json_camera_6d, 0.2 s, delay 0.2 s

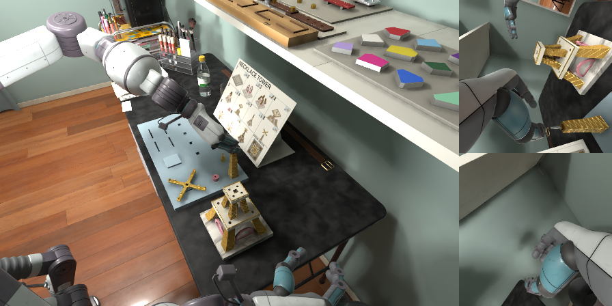R 175 225 544, 51 -35 78, 85 36 -39, 45, tips 21 26 153, 30 91 154, 6 91 154. L 8 -30 894, 65 30 70, -50 -54 68, 23, tips 21 -28 153, 22 -88 155, 9 -54 93. Base. Camera 1540, -2 -72 -70
{"right": {"position": [0.175, 0.225, 0.544], "rotation": [0.143, -0.866, -0.480, 0.846, 0.358, -0.394], "gripper": 0.045, "thumb": [0.021, 0.026, 0.153], "index": [0.030, 0.091, 0.154], "middle": [0.006, 0.091, 0.154]}, "left": {"position": [0.008, -0.030, 0.894], "rotation": [-0.580, 0.790, 0.199, -0.496, -0.537, 0.683], "gripper": 0.023, "thumb": [0.021, -0.028, 0.153], "index": [0.022, -0.088, 0.155], "middle": [0.009, -0.054, 0.093]}, "base": [0.000, 0.000, 0.000]}

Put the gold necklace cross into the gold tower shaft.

{"right": {"position": [0.176, 0.225, 0.545], "rotation": [0.144, -0.866, -0.480, 0.846, 0.359, -0.395], "gripper": 0.045, "thumb": [0.022, 0.025, 0.153], "index": [0.030, 0.091, 0.154], "middle": [0.006, 0.091, 0.154]}, "left": {"position": [0.009, 0.009, 0.969], "rotation": [-0.494, 0.823, 0.280, -0.499, -0.532, 0.685], "gripper": 0.023, "thumb": [0.022, -0.028, 0.153], "index": [0.022, -0.088, 0.155], "middle": [0.008, -0.054, 0.093]}, "base": [0.000, 0.000, 0.000]}
